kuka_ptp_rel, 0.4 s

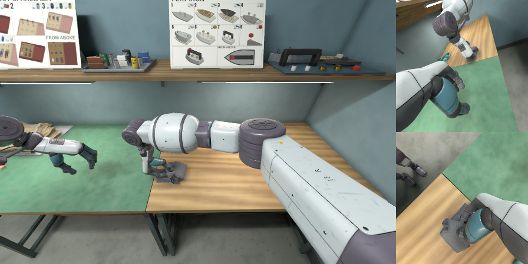R joints 105 0 -95 74 74 -93 -26, 681 141 823, 15 -75 -64, -13 63 -76, 5, tips 23 46 152, 30 72 154, 6 71 153. L joints 59 80 -36 98 111 -61 -55, 631 487 908, 2 -2 -100, -49 87 -3, 44, tips 21 -26 153, 30 -91 155, 6 -90 155. Torso joints 434. Base. Head 0 37. Camera 224 0 1402, 80 0 -60, 0 -100 0

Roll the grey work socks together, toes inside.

R: PTP_REL {A1 -0.10, A2 -0.51, A3 0.04, A4 -0.51, A5 -0.06, A6 -0.04, A7 0.00}
R: GRIP(0.0)
L: GRIP(44.7)
